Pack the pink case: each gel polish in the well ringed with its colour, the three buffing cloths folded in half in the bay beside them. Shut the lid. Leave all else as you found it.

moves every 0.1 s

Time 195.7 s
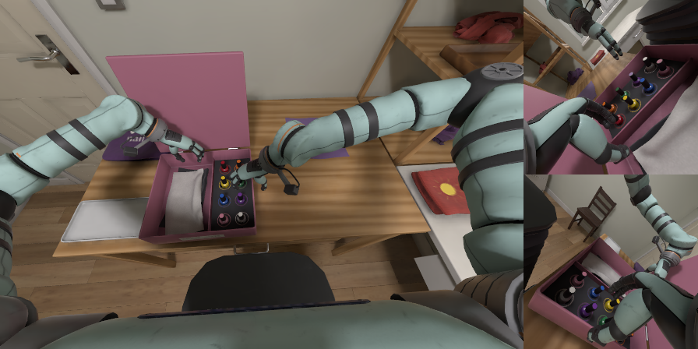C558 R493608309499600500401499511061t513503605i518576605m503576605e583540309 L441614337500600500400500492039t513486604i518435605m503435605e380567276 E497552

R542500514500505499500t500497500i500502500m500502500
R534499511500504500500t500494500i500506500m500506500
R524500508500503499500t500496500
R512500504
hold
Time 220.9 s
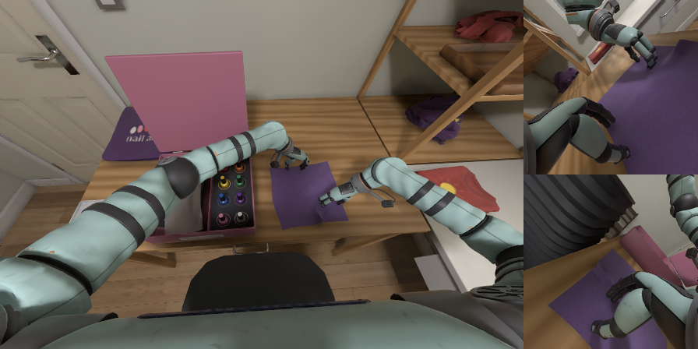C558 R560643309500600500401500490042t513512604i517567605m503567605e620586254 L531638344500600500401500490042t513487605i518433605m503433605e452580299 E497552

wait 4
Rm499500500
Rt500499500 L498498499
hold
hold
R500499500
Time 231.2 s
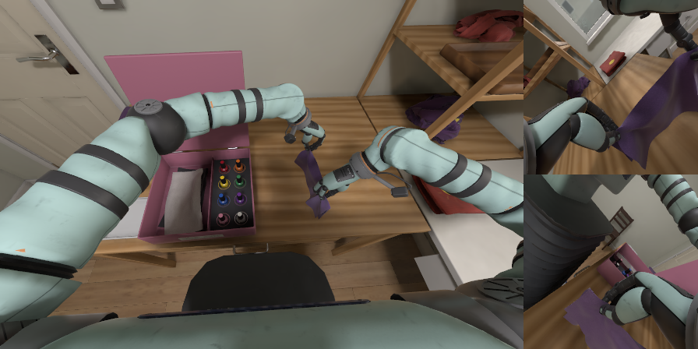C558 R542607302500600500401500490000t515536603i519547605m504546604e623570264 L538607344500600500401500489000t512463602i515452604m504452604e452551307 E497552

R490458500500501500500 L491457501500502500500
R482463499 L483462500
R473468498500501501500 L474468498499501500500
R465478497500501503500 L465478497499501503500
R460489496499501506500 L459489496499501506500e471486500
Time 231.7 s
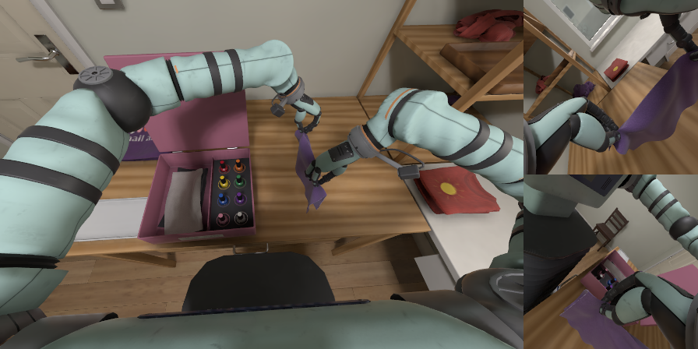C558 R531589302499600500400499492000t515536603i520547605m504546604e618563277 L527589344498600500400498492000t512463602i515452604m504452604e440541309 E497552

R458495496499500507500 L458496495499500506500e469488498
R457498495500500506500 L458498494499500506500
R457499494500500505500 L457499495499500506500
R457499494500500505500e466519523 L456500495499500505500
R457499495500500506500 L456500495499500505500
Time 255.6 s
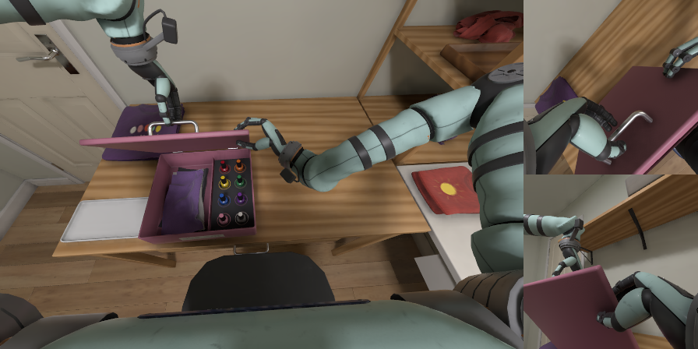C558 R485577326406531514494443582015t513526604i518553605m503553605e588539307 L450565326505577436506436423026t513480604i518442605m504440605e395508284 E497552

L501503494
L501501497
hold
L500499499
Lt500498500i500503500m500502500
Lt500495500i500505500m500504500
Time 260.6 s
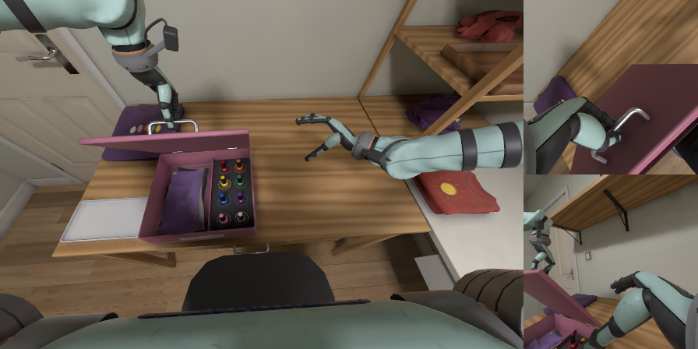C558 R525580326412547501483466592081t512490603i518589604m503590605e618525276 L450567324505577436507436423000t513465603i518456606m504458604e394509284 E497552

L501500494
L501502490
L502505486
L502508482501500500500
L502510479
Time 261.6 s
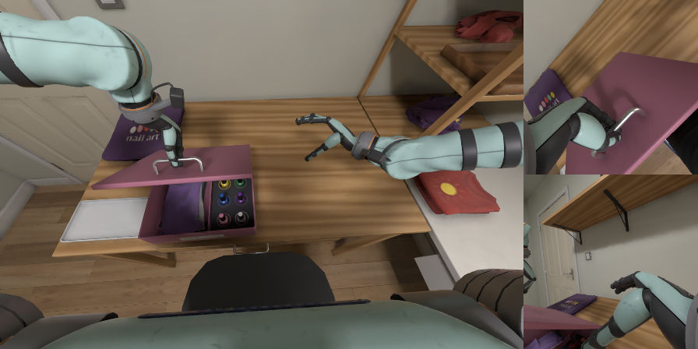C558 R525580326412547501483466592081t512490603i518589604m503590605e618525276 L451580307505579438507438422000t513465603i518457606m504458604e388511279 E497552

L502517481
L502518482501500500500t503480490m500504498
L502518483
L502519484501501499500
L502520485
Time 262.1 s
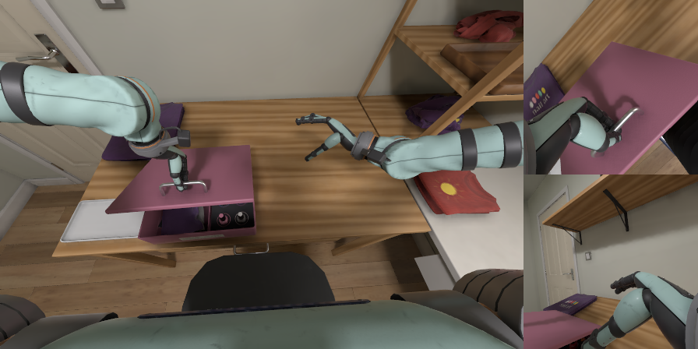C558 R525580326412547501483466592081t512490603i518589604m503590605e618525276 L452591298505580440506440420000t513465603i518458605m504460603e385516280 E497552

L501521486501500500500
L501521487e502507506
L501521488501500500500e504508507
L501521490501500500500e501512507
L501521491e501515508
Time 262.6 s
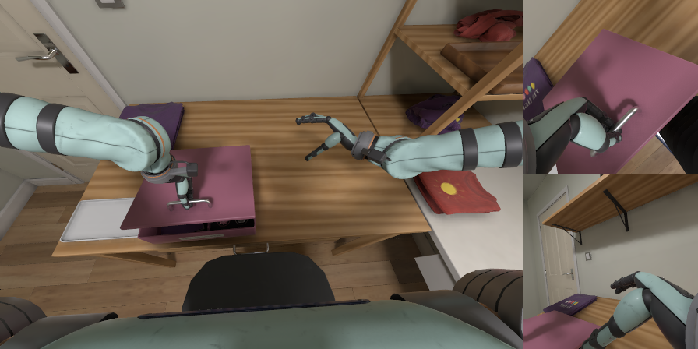C558 R525580326412547501483466592081t512490603i518589604m503590605e618525276 L452604292505581441507441420000t513466603i518459605m504460603e386521283 E497552

L501519493501500500500
L501516494
L501514495501501500500
L500512496
L500510497501500500500
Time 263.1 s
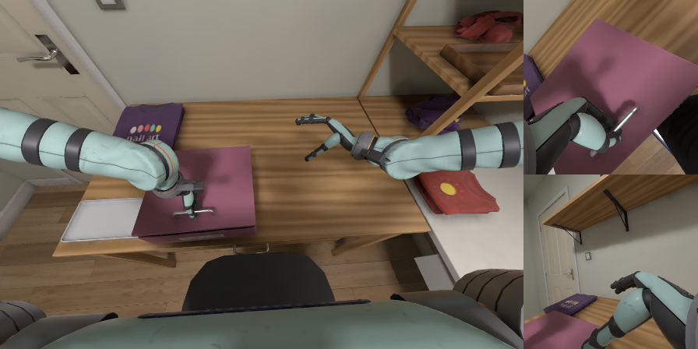C558 R525580327412547501483466592081t512490603i518589604m503590605e618525277 L452613290505582442506442419000t513466604i518459605m504460603e386528286 E497552

L500507498
L500505498
L500504499
L500503499
hold
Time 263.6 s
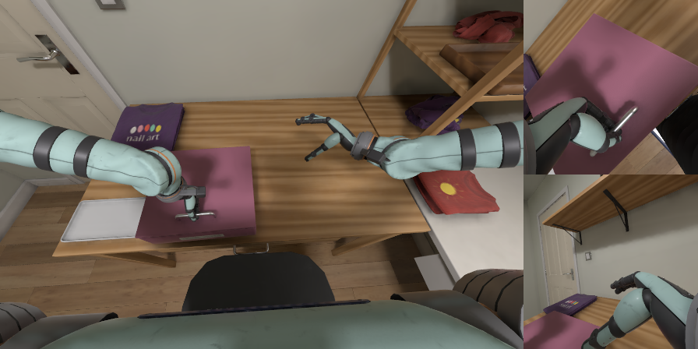C558 R525580327412547501483466592081t512490603i518589604m503590605e618525277 L453617289505582443507443418000t513466603i518459605m504461603e387531287 E497552

hold
hold
L500498500
L500499500
L500500500t504478490i498515493
L500500500
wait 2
Lt502488496i499508497m500501500
Lt500499500i500499500m500499500
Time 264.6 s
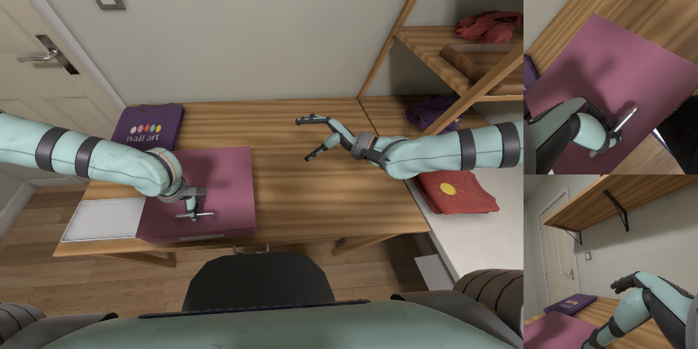C558 R525580327412547501483466592081t512490603i518589604m503590605e618525277 L453617290505582443507443418000t513468604i518459605m504461603e387531287 E497552

Lt500501500
Li500498501m500498500
Lt500501499i500498500m500497500
Lt500502499i500497500m500497500
Lt500509500i500488500m500490501
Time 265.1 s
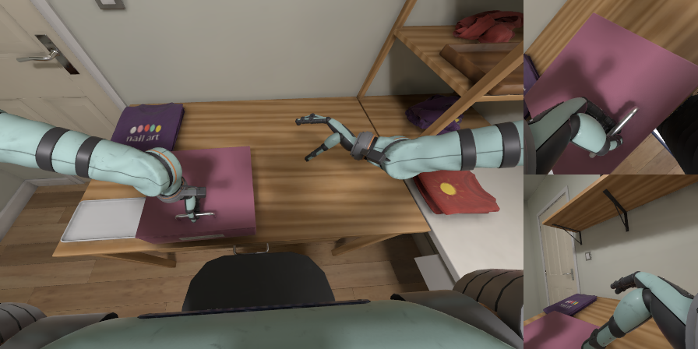C558 R525580327412547501483466592081t512490603i518589604m503590605e618525277 L453617290505582443507443418001t512471604i518456605m504457603e387531287 E497552

Lt501510500i500488500m500489502
Lt501506501
Lt500500501m499495501
L500497500t500499500i500498500m499496501
L499494502t500499500
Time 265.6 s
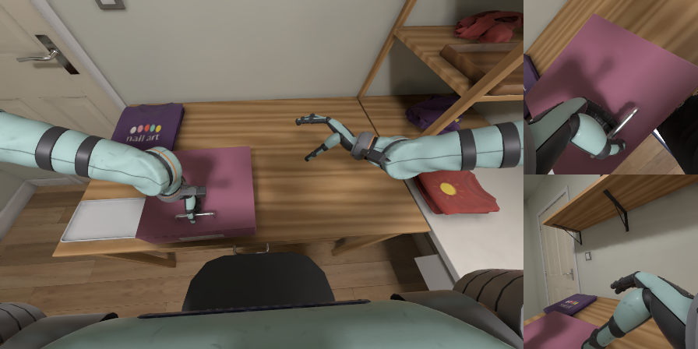C558 R525580327412547501483466592081t512490603i518589604m503590605e618525277 L453616290505582443507443418019t513477604i518445605m503445605e387531287 E497552

L499490505t500502500i500497500m500496500
L499486507
L497483509t500504500i500496500m500496500
L493480511
L487479511501502500500t500505500i500495500m500496500
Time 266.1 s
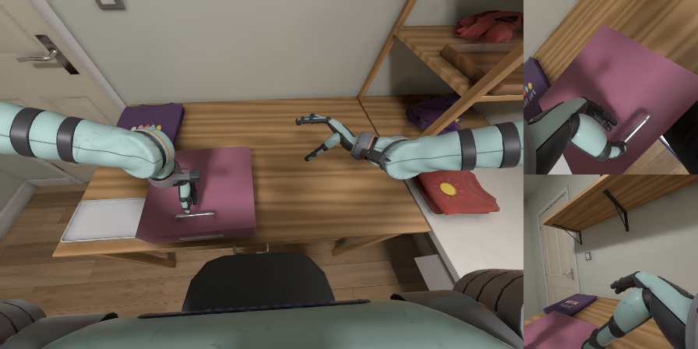C558 R525580327412547501483466592081t512490603i518589604m503590605e618525277 L450608295505582443506443418028t513481604i518440605m503440605e385526284 E497552

L480481510503506500500t500507500i500493500m500493500
L475483509505509500500t500505500i500496500m500496500
L472483509505509500500t500508500i500493500m500492500
L470482510505509500500t500504500i500497500m500497500
L470481510504508500500t500508500i500492500m500493500
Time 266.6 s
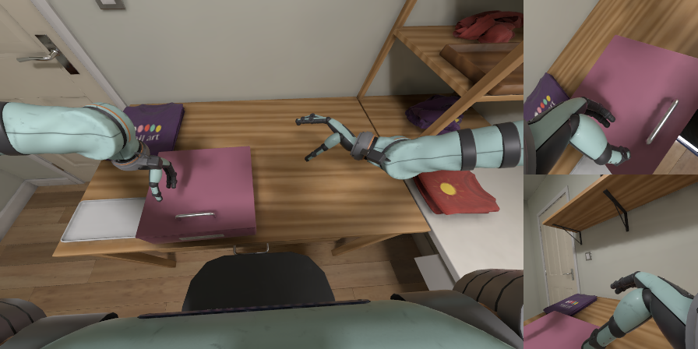C558 R525580327412547501483466592081t512490603i518589604m503590605e618525277 L436599302497587450493450414045t512490605i518432605m503432605e376522270 E497552

L470481509504508500500t500503500i500497500m500497500
L470482509504509500500t500507500i500493500m500493500
L473483509504508500500t500503500i500497500m500497500
L477485508504506500500t500508500i500492500m500492500
L482488506503505500500t500504500i500496500m500496500
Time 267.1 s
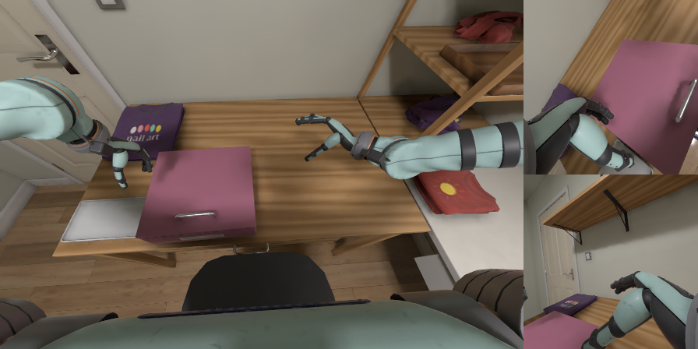C558 R525580327412547501483466592081t512490603i518589604m503590605e618525277 L421590308491590458480457412063t512498605i518422605m503423605e370521255 E497552

L487491504502504500500t500508500i500492500m500492500
L492494501t500511499i500492500m500489500
L497497500501501501500i500493499m500490500
Li500495499
L500499499500500500500
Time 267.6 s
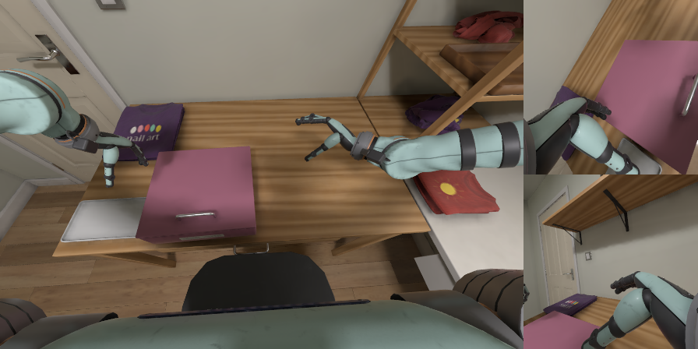C558 R525580327412547501483466592081t512490603i518589604m503590605e618525277 L418589309489591460477458412080t512510604i518412604m503411605e369521252 E497552

hold
Lt500501500
hold
hold
hold
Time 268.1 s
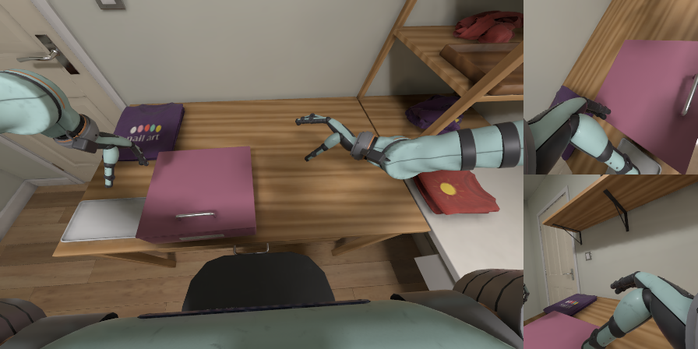C558 R525580327412547501483466592081t512490603i518589604m503590605e618525277 L418589309490591459477458412080t512511603i518411604m503411605e369521252 E497552

hold
hold
hold
hold
hold
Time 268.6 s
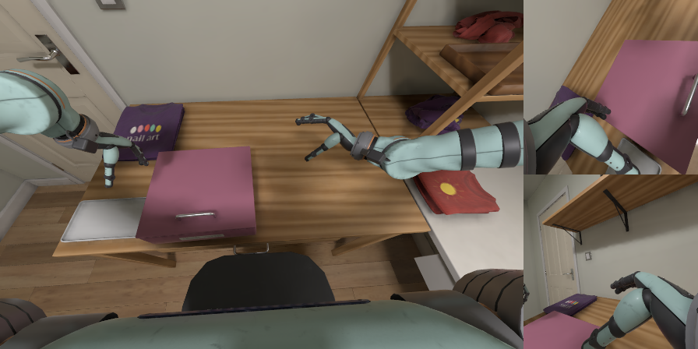C558 R525580327412547501483466592081t512490603i518589604m503590605e618525277 L418589309490591459477458412080t512511603i518411604m503411605e369521252 E497552

done
